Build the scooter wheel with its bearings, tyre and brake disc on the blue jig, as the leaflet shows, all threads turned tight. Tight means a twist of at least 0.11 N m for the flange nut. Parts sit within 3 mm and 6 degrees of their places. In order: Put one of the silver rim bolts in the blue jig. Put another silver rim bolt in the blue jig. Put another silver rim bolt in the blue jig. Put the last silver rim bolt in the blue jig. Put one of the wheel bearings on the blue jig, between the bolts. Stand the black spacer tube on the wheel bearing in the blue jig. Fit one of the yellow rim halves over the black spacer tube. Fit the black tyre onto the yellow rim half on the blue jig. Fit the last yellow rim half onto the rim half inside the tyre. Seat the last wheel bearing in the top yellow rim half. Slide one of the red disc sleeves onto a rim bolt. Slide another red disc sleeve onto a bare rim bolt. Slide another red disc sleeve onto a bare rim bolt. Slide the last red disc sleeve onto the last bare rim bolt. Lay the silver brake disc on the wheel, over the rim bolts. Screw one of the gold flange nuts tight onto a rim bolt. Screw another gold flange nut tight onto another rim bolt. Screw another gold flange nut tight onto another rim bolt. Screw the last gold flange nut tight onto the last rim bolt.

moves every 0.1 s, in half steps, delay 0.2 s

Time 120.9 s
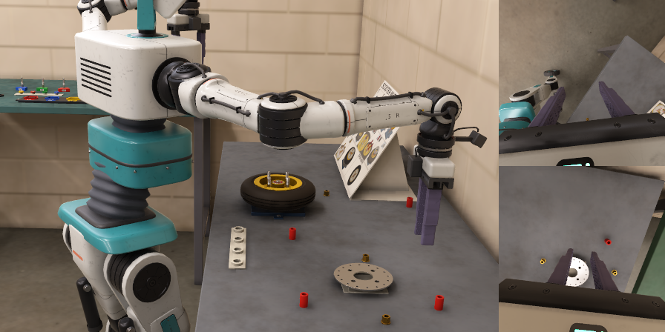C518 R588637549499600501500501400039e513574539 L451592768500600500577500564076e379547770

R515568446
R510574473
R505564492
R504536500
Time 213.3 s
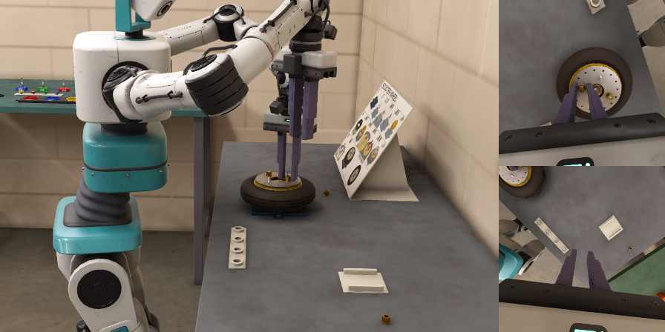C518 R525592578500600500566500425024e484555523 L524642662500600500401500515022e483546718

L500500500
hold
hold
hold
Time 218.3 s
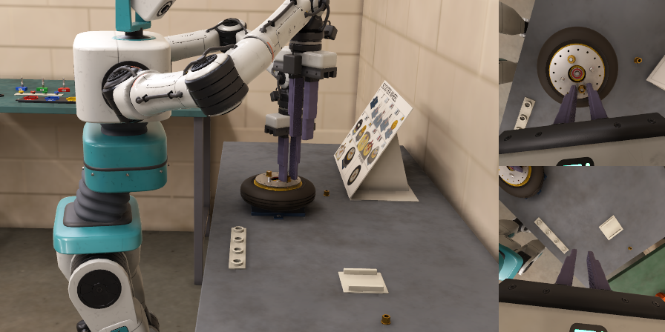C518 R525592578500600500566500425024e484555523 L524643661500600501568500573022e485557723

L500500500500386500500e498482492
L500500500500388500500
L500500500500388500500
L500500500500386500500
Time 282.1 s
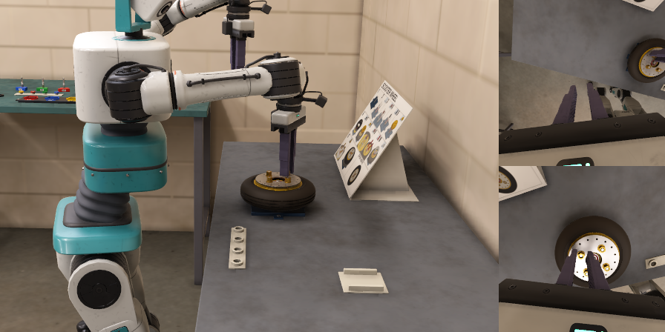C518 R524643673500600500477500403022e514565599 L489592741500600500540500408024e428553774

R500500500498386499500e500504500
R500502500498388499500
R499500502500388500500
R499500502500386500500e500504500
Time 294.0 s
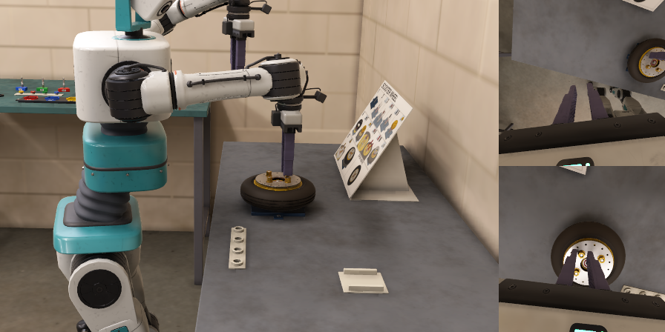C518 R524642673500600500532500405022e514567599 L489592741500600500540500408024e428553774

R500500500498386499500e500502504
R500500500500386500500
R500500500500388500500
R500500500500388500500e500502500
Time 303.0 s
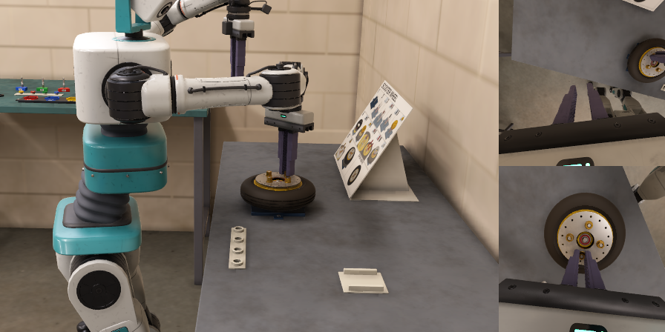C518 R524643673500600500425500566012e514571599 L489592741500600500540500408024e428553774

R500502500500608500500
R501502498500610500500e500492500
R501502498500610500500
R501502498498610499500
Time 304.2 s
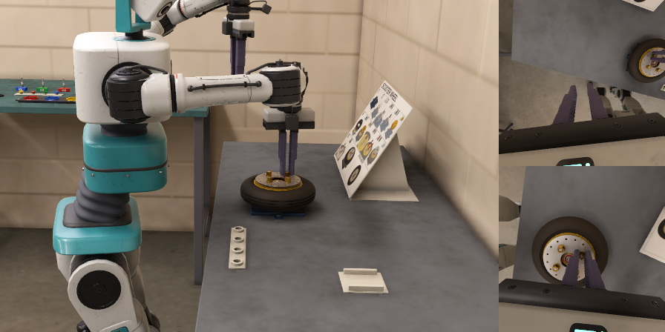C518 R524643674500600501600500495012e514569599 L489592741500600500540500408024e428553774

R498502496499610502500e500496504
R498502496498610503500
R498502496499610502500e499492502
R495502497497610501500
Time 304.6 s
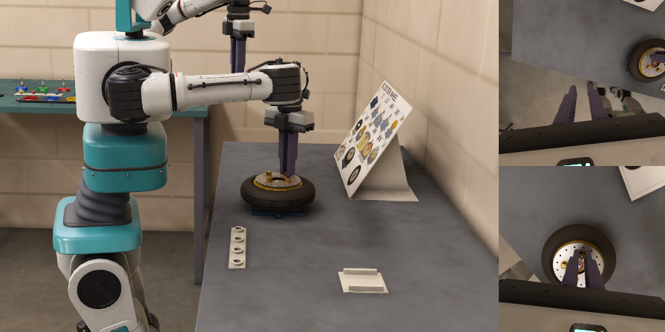C518 R525643674500600501562501421012e514568599 L489592741500600500540500408024e428553774

R495502497499610502500
R495502497499610502500e499492502
R495502497499610502500
R494502498499610502500
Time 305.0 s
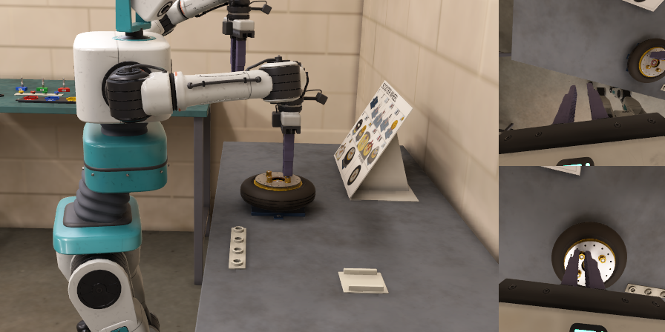C518 R525643673500600500482501402012e514566599 L489592741500600500540500408024e428553774

R494502498499610502500e498492499
R496502500500602500500
R496502500500564500500
R497502498499524502500
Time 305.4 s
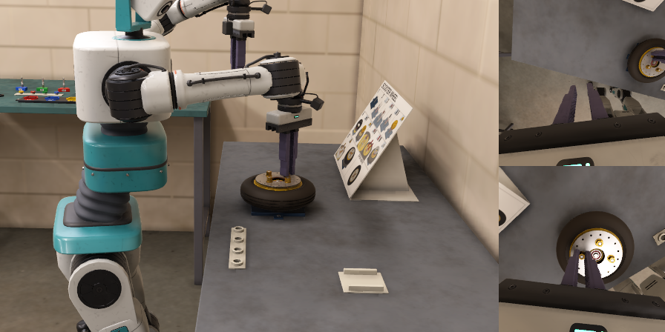C518 R524643673501600500416501446013e513565600 L489592741500600500540500408024e428553774

hold
hold
R497502498499502502511
hold
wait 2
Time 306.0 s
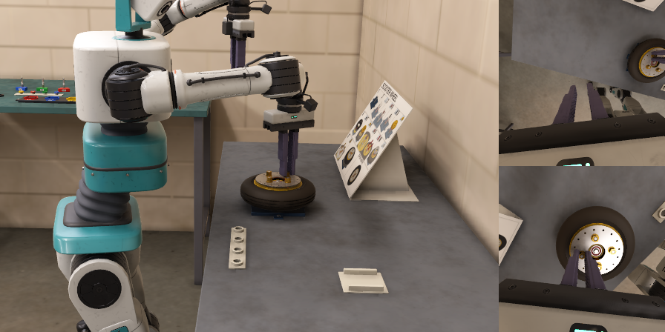C518 R524643674500600500411500455013e513565600 L489592741500600500540500408024e428553774

hold
hold
hold
hold
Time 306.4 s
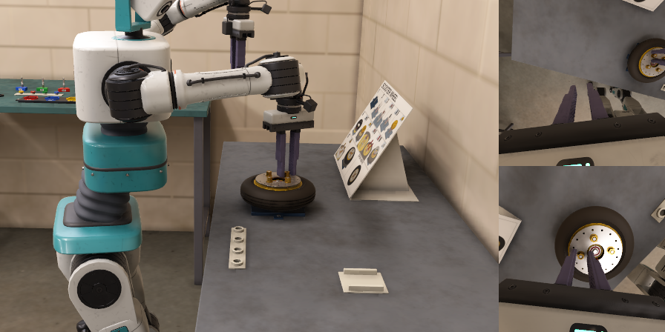C518 R524643673500600500411500455024e513565600 L489592741500600500540500408024e428553774

hold
R502464494
R500432481e499458476
R500426448
R500436413500500500500
R502444392
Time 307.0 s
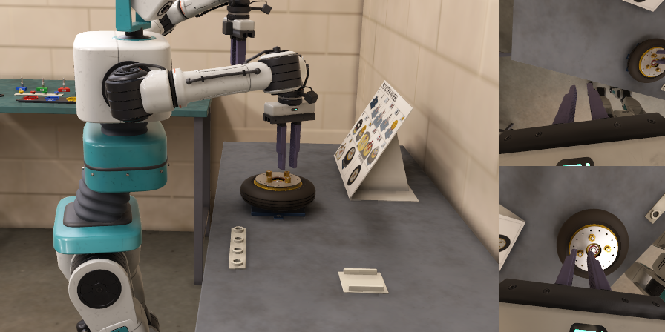C518 R524634670500600500411500455024e514558593 L489592741500600500540500408024e428553774

R500450387
R499452386e481476391
R499452386e473480393
R500452384e466486396
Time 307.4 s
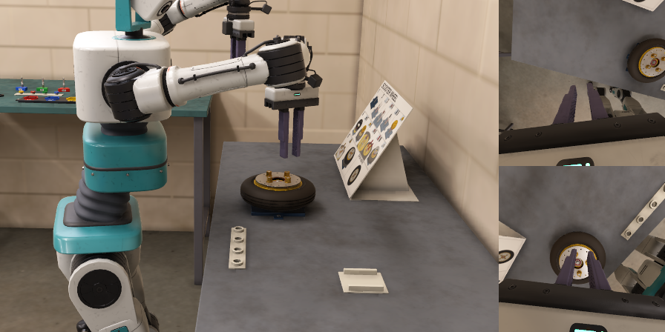C518 R524622647501600501411501455024e512552569 L489592741500600500540500408024e428553774

R500452384e459490401
R500452384
R500452384
R501450385
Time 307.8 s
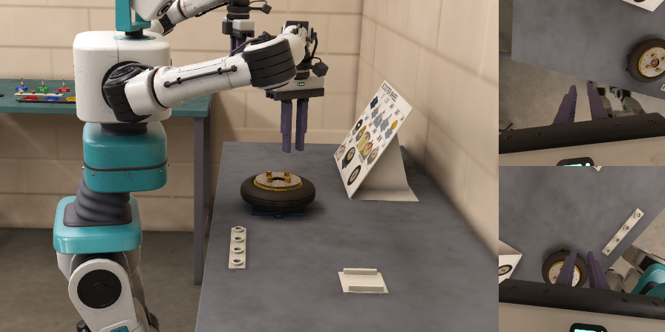C518 R524611621501600501411501455024e503551546 L489592741500600500540500408024e428553774

R501452385
R500452387
R499454388e445508444
R501462408e456506458
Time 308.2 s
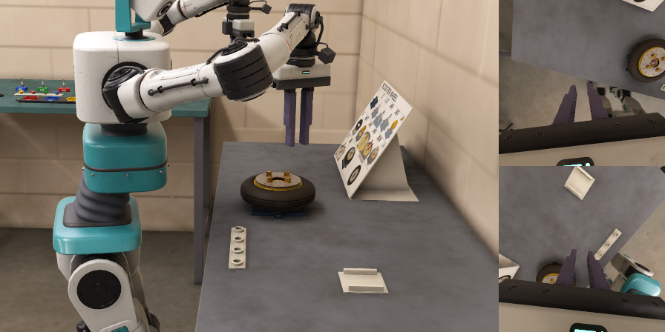C518 R524600596500600501411501455024e490553529 L489592741500600500540500408024e428553774

R500472432e471506475
R500484462
hold
hold
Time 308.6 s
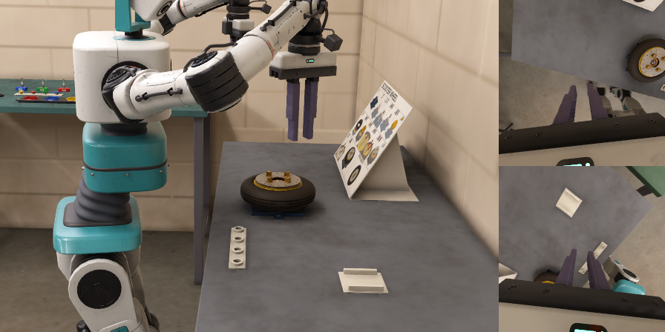C518 R524592578500600501411501455024e483554522 L489592741500600500540500408024e428553774

hold
hold
hold
hold
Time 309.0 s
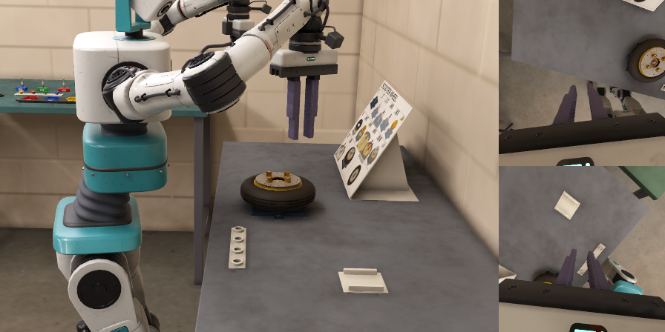C518 R524592578500600500411500455024e483554522 L489592741500600500540500408024e428553774

hold
hold
hold
hold
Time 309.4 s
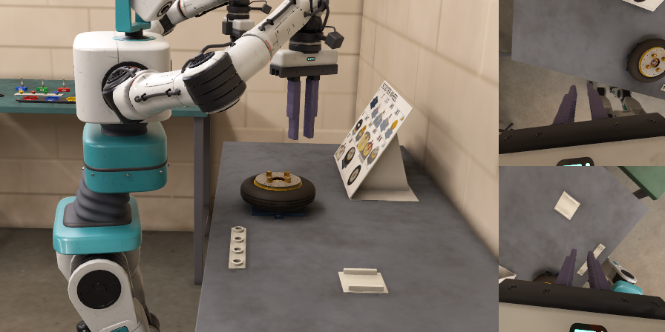C518 R524592578500600500411500455024e483554522 L489592741500600500540500408024e428553774

hold
hold
hold
hold
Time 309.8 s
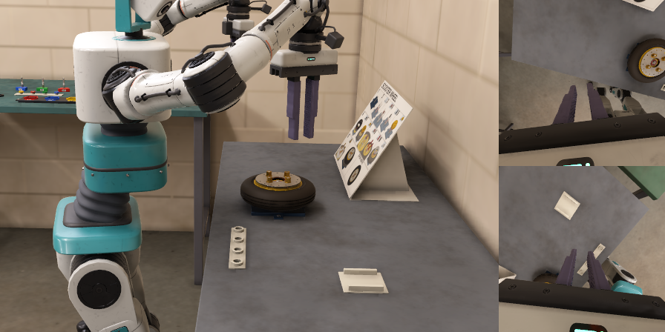C518 R524592578500600500411500455024e483554522 L489592741500600500540500408024e428553774

done
